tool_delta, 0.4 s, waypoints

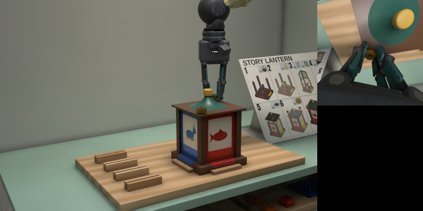R 150 228 1146, 0 100 0, -100 0 1, 22. Camera 430, -1 22 97, 100 3 0

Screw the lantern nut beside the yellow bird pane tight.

R501501500501500604491
